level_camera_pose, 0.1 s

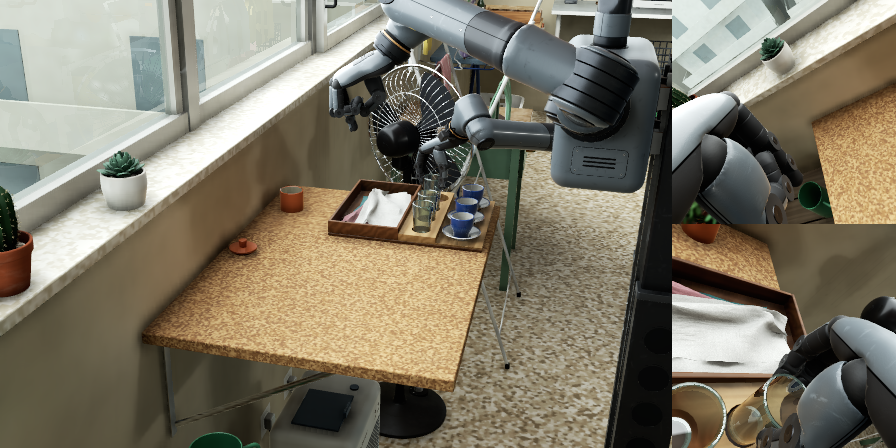R 244 693 1932, 1 100 -1, -62 1 79, 40, tips 16 17 123, 26 74 124, 6 74 125, -13 42 57. L 31 384 1355, 0 100 1, 100 1 -2, 0, tips 23 -44 81, 23 -47 124, 6 -44 75, -13 -40 67. Base. Camera 794, 0 39 92, 100 0 0
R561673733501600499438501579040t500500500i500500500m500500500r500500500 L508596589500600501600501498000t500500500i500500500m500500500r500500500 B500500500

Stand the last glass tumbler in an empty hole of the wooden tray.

R561674733500600499438501579025t501513498i499493499m500493498r500499500 Lm500500501r500501501
